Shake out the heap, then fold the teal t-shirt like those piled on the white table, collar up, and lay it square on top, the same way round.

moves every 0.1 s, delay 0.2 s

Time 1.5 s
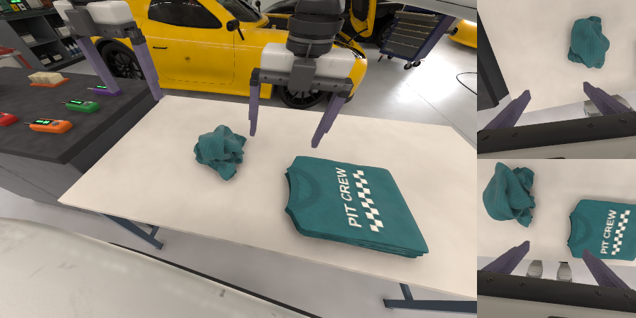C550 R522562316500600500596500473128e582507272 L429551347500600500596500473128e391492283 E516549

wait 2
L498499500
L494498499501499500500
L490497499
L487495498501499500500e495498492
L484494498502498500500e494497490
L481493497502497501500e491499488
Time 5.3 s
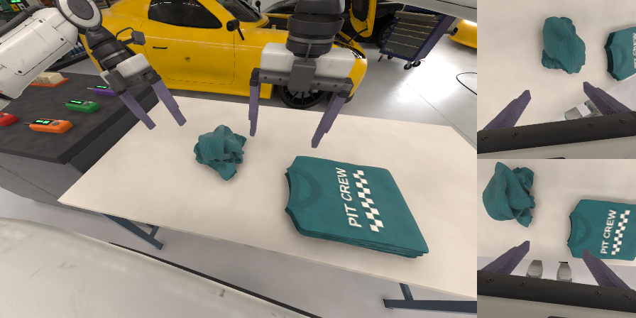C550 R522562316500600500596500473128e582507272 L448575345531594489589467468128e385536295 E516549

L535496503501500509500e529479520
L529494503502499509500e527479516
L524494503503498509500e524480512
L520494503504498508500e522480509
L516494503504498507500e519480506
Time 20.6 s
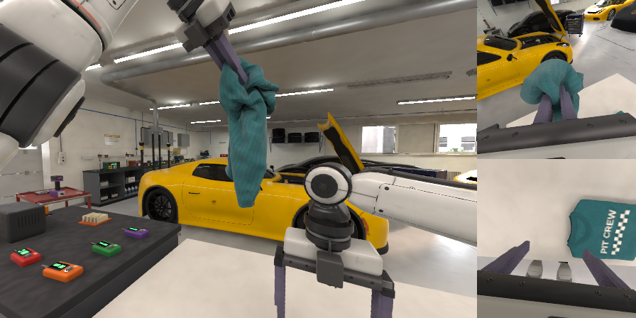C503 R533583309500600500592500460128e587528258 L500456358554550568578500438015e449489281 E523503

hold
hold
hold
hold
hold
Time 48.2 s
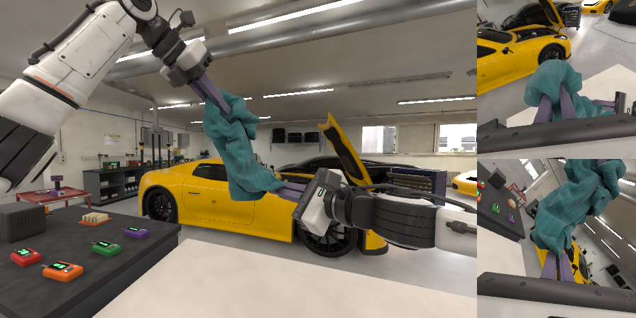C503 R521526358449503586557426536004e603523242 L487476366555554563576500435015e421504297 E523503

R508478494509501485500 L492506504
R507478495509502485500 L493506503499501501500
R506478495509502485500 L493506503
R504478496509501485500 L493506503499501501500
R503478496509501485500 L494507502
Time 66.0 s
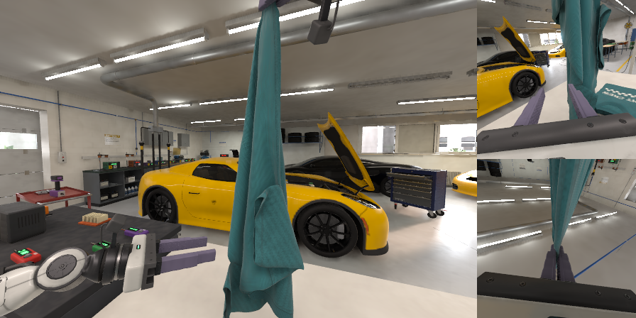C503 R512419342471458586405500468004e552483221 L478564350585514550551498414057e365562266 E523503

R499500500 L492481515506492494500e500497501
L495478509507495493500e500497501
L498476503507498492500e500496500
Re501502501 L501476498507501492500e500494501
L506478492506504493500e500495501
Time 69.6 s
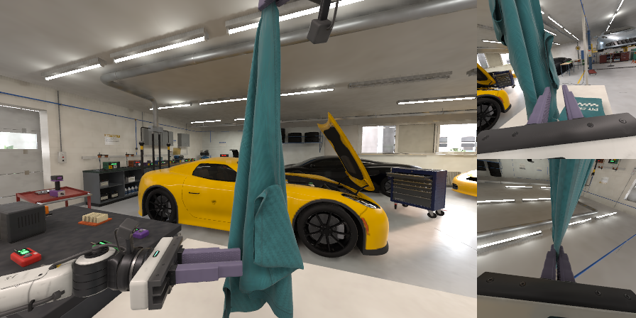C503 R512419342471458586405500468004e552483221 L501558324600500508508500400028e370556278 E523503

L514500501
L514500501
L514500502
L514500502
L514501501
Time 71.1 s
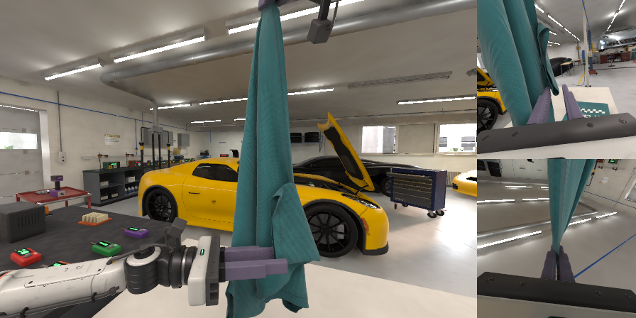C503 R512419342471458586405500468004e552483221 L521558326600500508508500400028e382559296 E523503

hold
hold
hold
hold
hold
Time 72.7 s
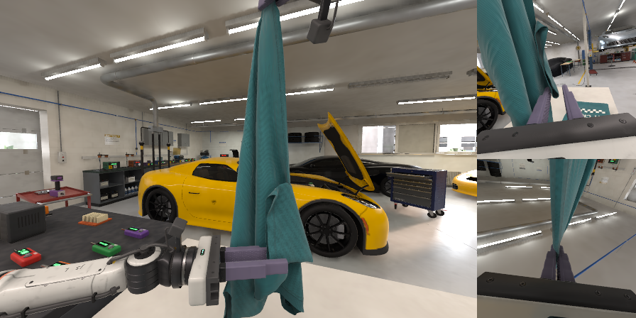C503 R512419342471458586405500468004e552483221 L521558326600500508508500400028e382559296 E523503

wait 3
L503499500
L506497500500500500487
L508497500
L506498501
L503499500
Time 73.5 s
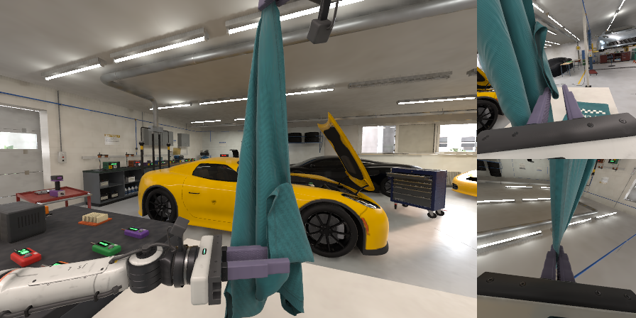C503 R512419342471458586405500468004e552483221 L522557326600500508508500400028e384559297 E523503

hold
hold
L500500500500500500492
L500500500500500500492
L500500500500500500495
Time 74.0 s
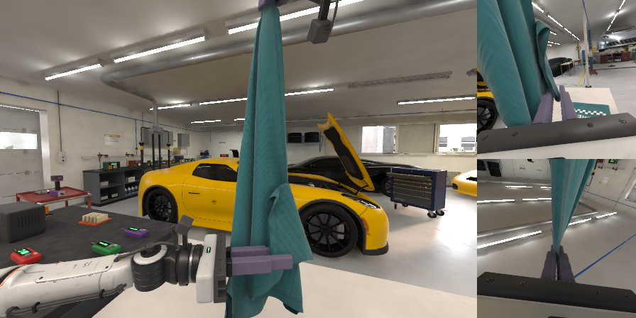C503 R512419342471458586405500468004e552483221 L524557326600500508508500400006e385558298 E523503

hold
hold
hold
hold
hold
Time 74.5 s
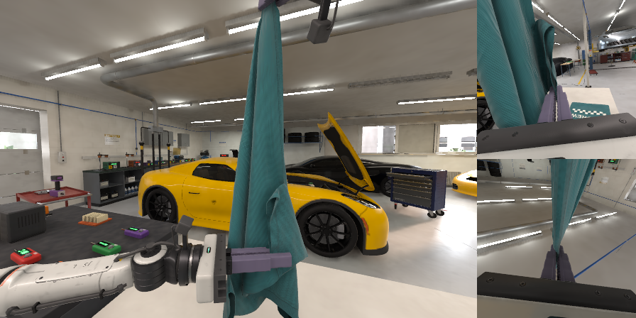C503 R512419342471458586405500468004e552483221 L524557326600500508508500400005e385558298 E523503

hold
hold
hold
hold
hold
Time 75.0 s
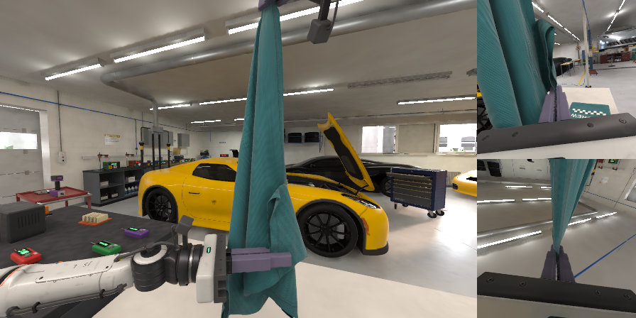C503 R512419342471458586405500468004e552483221 L524557326600500508508500400003e385558298 E523503

hold
hold
hold
hold
hold
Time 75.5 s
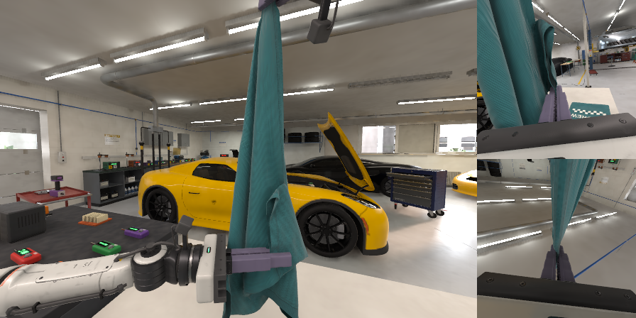C503 R512419342471458586405500468004e552483221 L524557326600500508508500400003e385558298 E523503

hold
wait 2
L494498501502499501500
R501500499500499501500 L486496502503498501500
R502500499499498503500 L477494503504496501500
R502500499499498504500 L470491504506495502500
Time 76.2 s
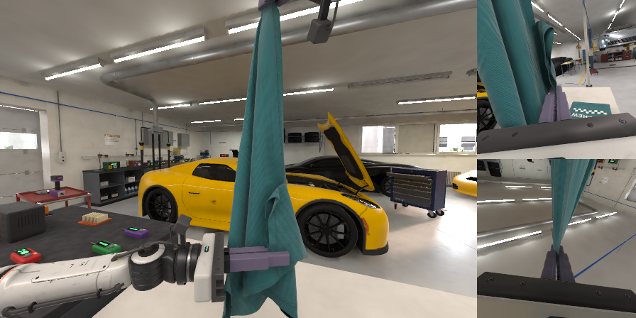C503 R512419342471458586405499467004e552483221 L521556326600500509509502400003e382557296 E523503

R502500499499498504500 L464489506507494503500
R503500498499498504500 L461487508508493503500
R504500498498498505500 L462486510508493503500
R504501498498498505500 L465486511508493503500
R504501499498498507500 L467485514509493505500
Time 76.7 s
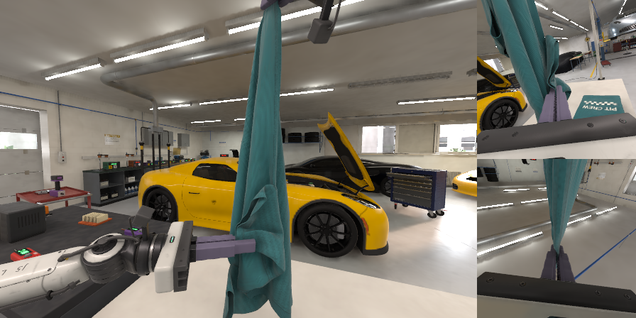C503 R514419341471458586407490464004e554482220 L502550330598503521521516403003e371555279 E523503

R505501499497499509500 L469485516510492507500
R506502499496500510500 L470485518510491507500
R506502499496500510500 L471485518509492506500e496504487
R505501499497501508500e490498493 L477488515507494505500e498505493
R504501500497501505500e495497495 L485491510505495504500
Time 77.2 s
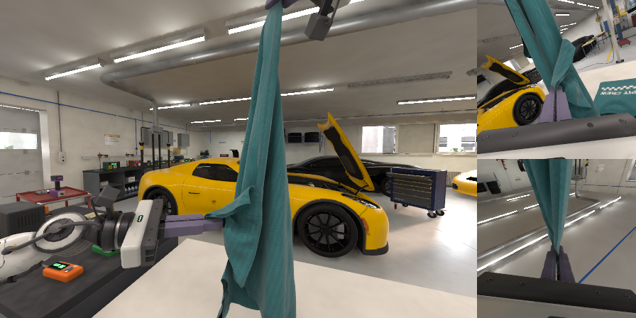C503 R517420341476459588411473463004e551481217 L485542339593509536531535412003e366556269 E523503

R503501500498500504500 L489493508505496503500
R503501500498500505500 L490494507504497503500
R503501500498500505500e501500499 L489493509504496503500
R503502499497500507500e507500500 L484489513506495504500
R508504499496500510500 L478485517509493506500
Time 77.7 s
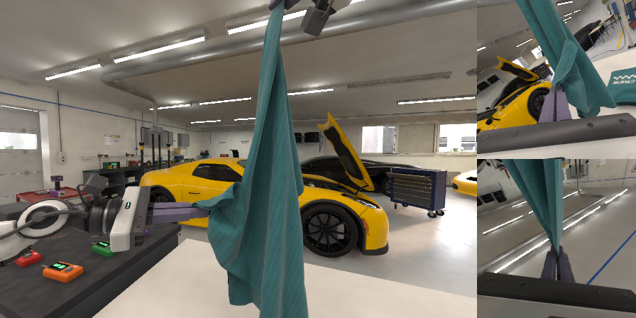C503 R518421341480460590413465465004e549481215 L478538344589511544535545418003e366557267 E523503

R509506500495500511500e510500500 L475481520510491507500
R507505500495500510500e513501502 L474480521510491507500
R507505500495499510500e514501503 L475479521510491508500
R508504500496499511500e513502503 L476478521510491508500
R509505500496500511500e512502503 L476477520510491507500
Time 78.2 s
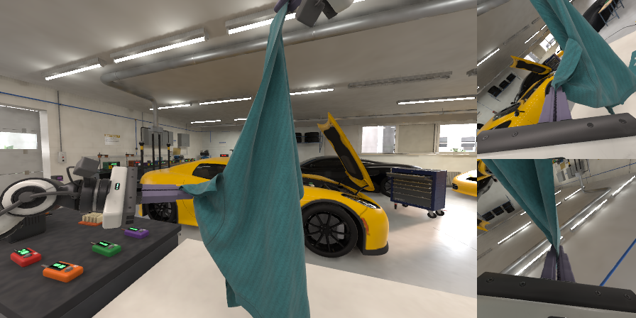C503 R522423340487465593422446468004e555481215 L465528354580513559539563433003e366557268 E523503

R509505500496500511500e512502503 L477476520510491507500
R508506499495501511500e510502504 L478475519510491508500
R509507499495501511500e509502504 L479475518509491508500
R508508499495502512500e507502504 L479474517507491509500
R509510500495503513500e505502504 L479473516506491510500
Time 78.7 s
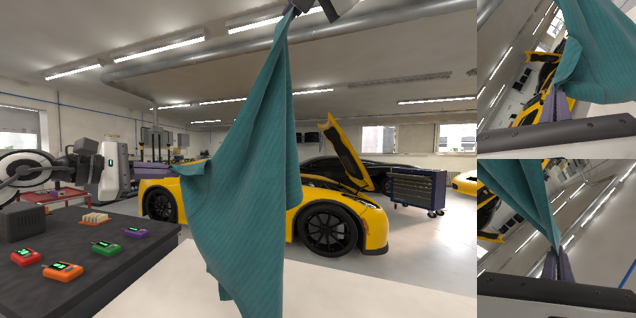C503 R527426340494471595434429474004e561482217 L452515365567512573538579452003e368554273 E523503

R509513500495504514500e504502504 L479471516506490510500
R509515499495504514500e505502504 L480469516506490510500
R510517499494504514500e506502504 L481467516506490510500
R510519500494503514500e507503505 L481466516505491510500
R509521500494503514500e508504506 L482465515505491510500
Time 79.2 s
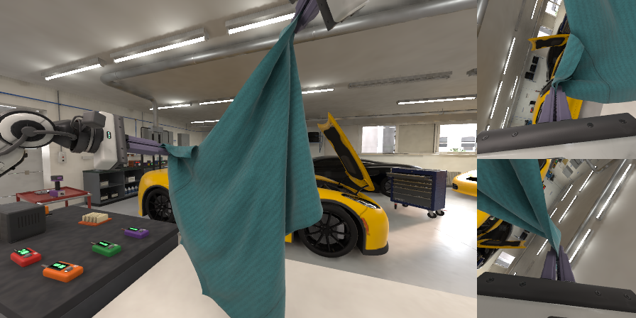C503 R532434340507480598453413486004e564483219 L441499374551515585529590467003e374548284 E523503

R509523499494504513500e509504506 L482463515506490510500
R509524499494504513500e509504506 L483462515506490510500
R510525499495504514500e510505507 L483461514506490510500
R510527499495504514500e511507508 L484459514506490511500
R510528499494504513500e511507509 L485458514506490511500
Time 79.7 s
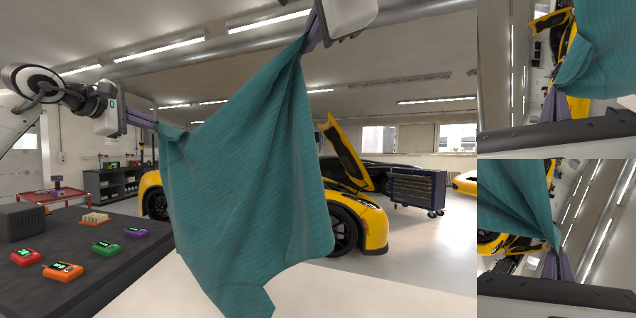C503 R537447339517493598477403497004e569485222 L432479382533514593515597480003e385535294 E523503

R509526499494503512500e509505506 L487460512506491510500
R508523499495503512500 L488463511506492508500
R505519499496502509500 L490470508505493506500
R503514500497502506500 L494479506503495505500
R502508500 L497489503
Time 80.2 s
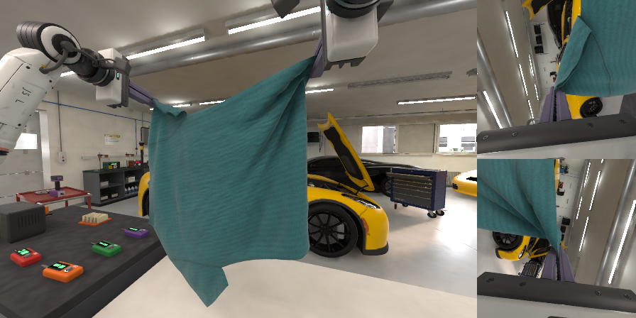C503 R541460339522507597499400507004e574488225 L425459389517510598501599490003e397521297 E523503

hold
R500500500500500501500 L499500500501500500500
hold
L500500500
hold
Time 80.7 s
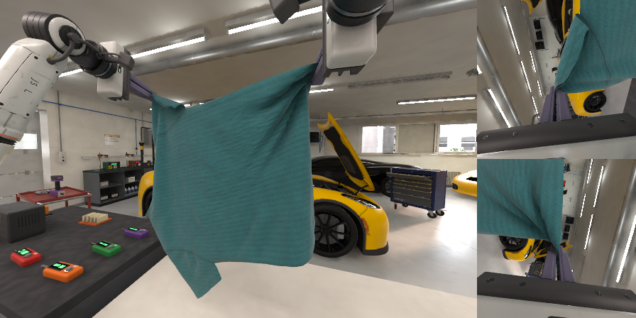C503 R542462339523509597502400508004e574488225 L424456389514509599498600491003e398519297 E523503

hold
hold
hold
hold
hold
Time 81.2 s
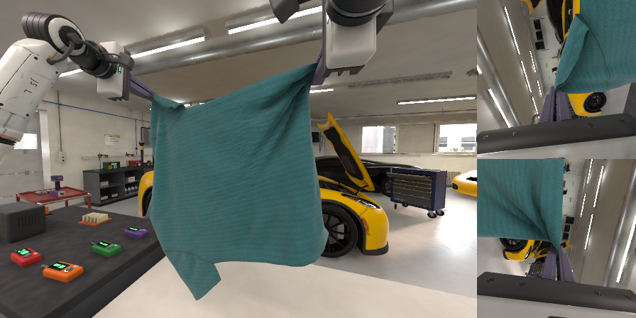C503 R542462339523509597502400508004e574488225 L424456389514509599498600491003e398519297 E523503

hold
hold
hold
hold
hold
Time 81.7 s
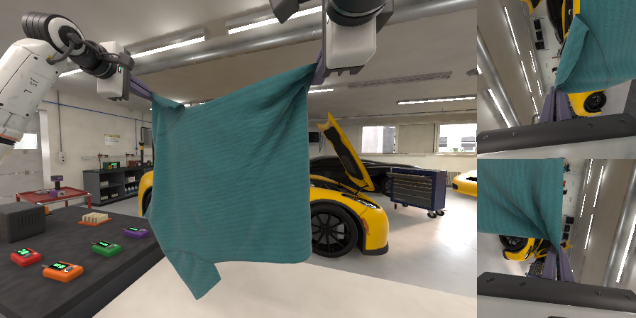C503 R542462339523508597502400508004e574488225 L424456389514509599498600491003e398519297 E523503

hold
hold
hold
hold
hold
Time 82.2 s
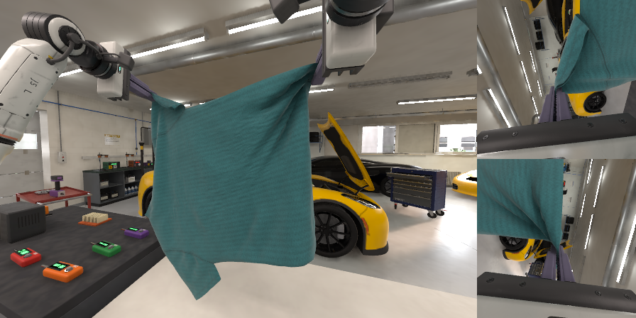C503 R542462339523508597502400508004e574488225 L424456389514509599498600491003e398519297 E523503

hold
hold
hold
hold
hold
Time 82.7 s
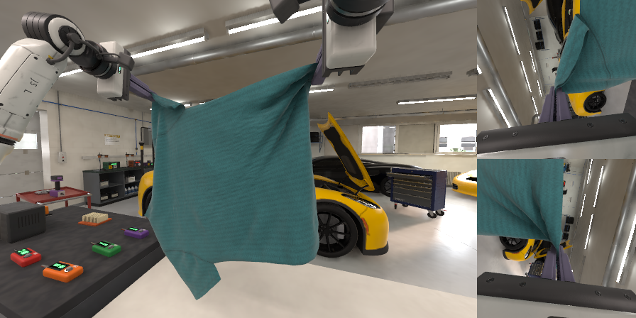C503 R542462339523508597502400508004e574488225 L424456389514509599498600491003e398519297 E523503

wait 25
R503485498 L497485501
R506470497 L494470503
R505465497 L497464501
R502468498 L499467500
R500480500 L499480500
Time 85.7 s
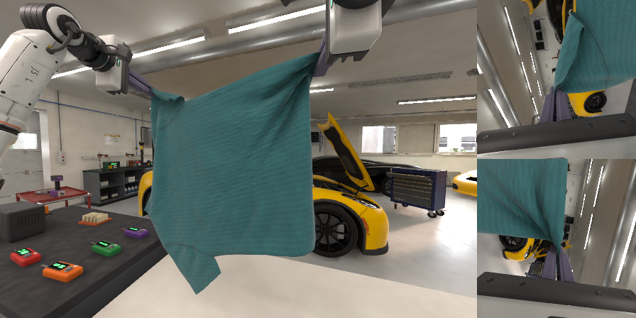C503 R543454338523509597502400509004e570487226 L423448390515510598498600491003e407509296 E523503

R500495500 L498496500
R500517501e513500493 L498517501
R500534501e522502490 L499534502
R500541500e524504491 L499542501
R500542500e521505494 L500543500
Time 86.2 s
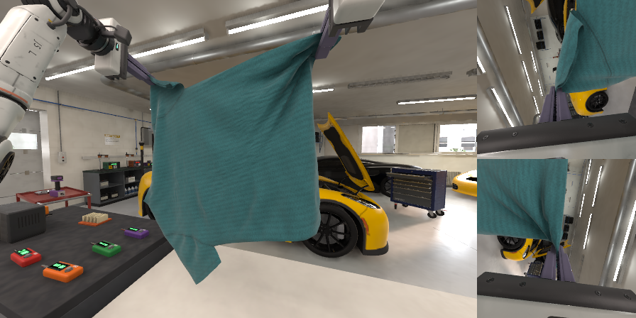C503 R544452338523508597502400508004e572487225 L423446390514509599498600492003e404512297 E523503

R501542500e518505495 L500543499
R501532500 L500533500
R500515500 L500516500
R500494499 L500494499
R500474499 L500474499e515477499
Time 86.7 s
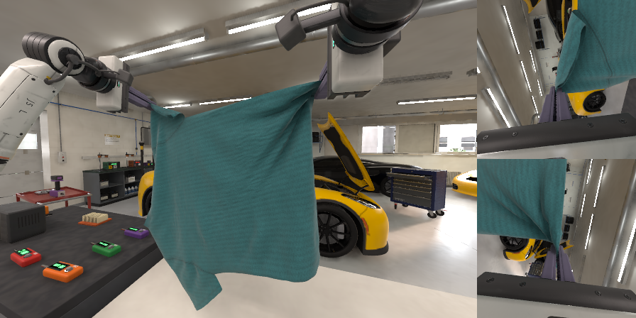C503 R544472338523508597502400508004e579489223 L423465390514508599498600492003e392527297 E523503

R500461499 L500461500
R500457499 L500457500501499500500
R500457499 L500458500
R500461500e477495505 L499461500
R500476500e484497502 L499475500
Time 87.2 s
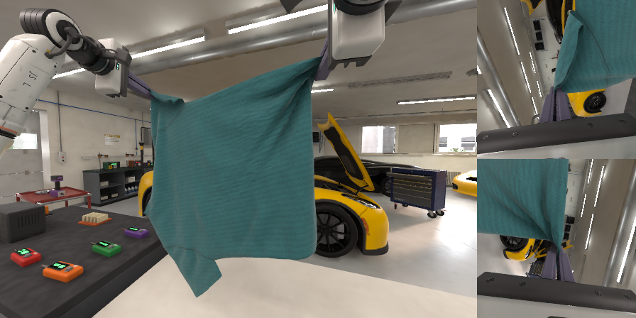C503 R544455338523509597502400509004e570488226 L423449390515509598498600491003e405510296 E523503

R500494499 L499494500
R501517501 L498518502
R500533501 L498535502
R500541501 L499543501
R500542500e521504492 L500543500
